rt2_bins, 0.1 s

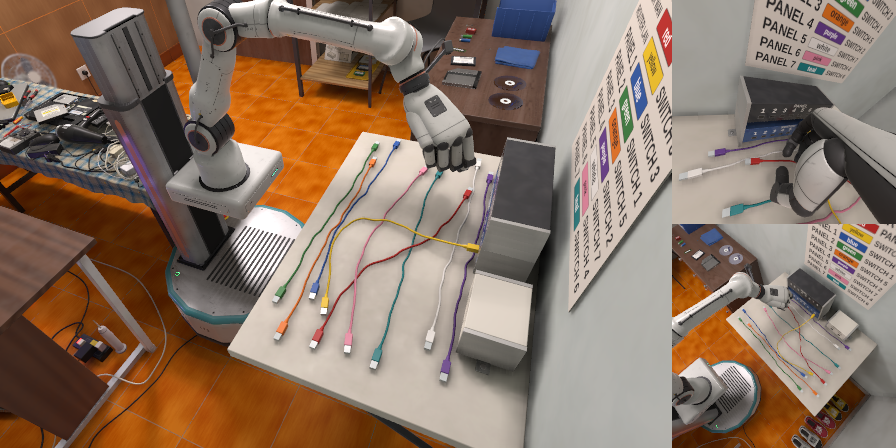R 778 -30 106, 15 15 -98, 75 -67 1, 8, tips 24 45 154, 25 88 157, 9 62 105, -14 57 94, -31 55 84. Base. Camera 835 -800 698, -29 62 -73, 93 37 -5

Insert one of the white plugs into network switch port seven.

0 134 143 126 123 132 150 240 128 128 128 128 128 128 128 128 128 128 128 128 128 128 128 128 128 128
